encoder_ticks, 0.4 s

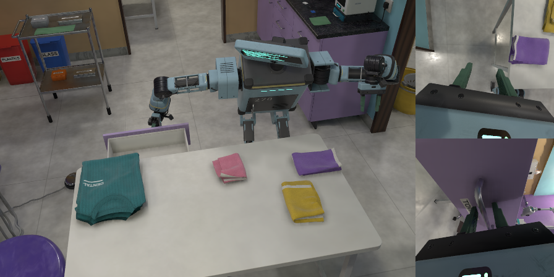R joints 18 89 -107 86 -74 -110 97, 96 -681 696, 95 -24 -20, 22 3 98, 33. L joints 125 78 -49 123 99 -108 40, 424 384 1028, 37 -3 -93, -9 -100 0, 55. Torso joints 287. Base. Camera 1879 -402 2172, -76 2 -65, 6 100 -5
2253,3065,835,3032,1210,800,3148,33,3467,2936,1489,3447,3172,824,2506,55,287,0,0,2048

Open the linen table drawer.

2236,3079,822,3059,1213,798,3134,36,3468,2937,1489,3447,3172,824,2506,55,287,0,0,2048
